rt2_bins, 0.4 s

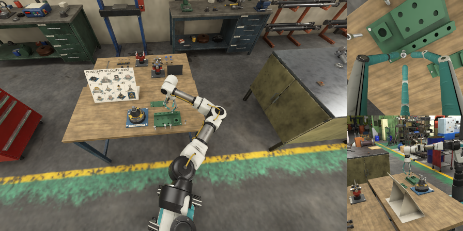R 224 -732 90, -1 1 -100, 78 -63 -1, 32, tips 0 -23 199, 19 11 200, -20 11 200. Base. Head -76 56. Camera 43 -81 991, 14 -54 -83, -97 -24 0

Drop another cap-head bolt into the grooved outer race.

0 124 131 119 127 126 128 208 128 128 128 128 128 128 128 128 128 128 128 128 128 128
